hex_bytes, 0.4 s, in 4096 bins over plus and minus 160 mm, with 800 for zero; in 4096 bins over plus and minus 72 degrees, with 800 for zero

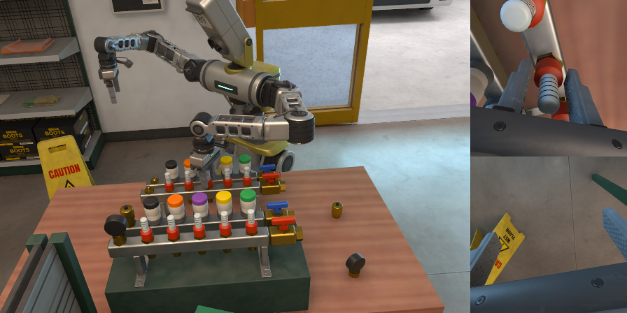R -532 661 1543, 0 100 0, 13 0 -99, 110. L -129 773 1062, 0 100 0, -44 0 -90, 37. Base. Camera 1759, -3 54 84, 100 5 0

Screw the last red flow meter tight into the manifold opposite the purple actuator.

8008008008008008000007FE7FC8198067FE801FFF800800800
